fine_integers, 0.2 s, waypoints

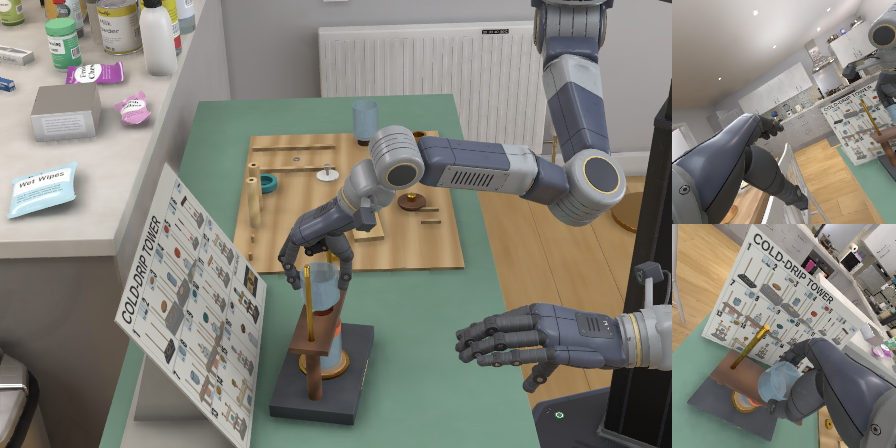R 564 -406 193, 0 0 -100, 34 -94 0, 52, tips 15 12 124, 24 79 126, 6 79 125, -10 43 56, -22 42 51. L 712 -66 289, 26 -68 -69, -43 56 -71, 96, tips 15 12 123, 21 -106 124, 4 -106 125, -13 -107 122, -28 -104 102. Base. Camera 1501 203 1013, -72 -44 -54, -50 86 -3
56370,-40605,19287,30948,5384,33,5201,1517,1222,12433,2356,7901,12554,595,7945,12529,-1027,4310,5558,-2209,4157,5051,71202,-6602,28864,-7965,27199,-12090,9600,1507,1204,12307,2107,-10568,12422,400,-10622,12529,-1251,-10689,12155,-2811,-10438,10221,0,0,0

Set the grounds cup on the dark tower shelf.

56342,-40662,18962,30943,5383,29,3708,1622,2245,12339,2358,7381,12440,592,7440,12428,-1061,4258,5600,-2174,4155,5044,71200,-6611,28864,-7963,27202,-12074,9600,1507,1204,12307,2107,-10568,12422,400,-10622,12529,-1251,-10689,12155,-2811,-10438,10221,9,8,3
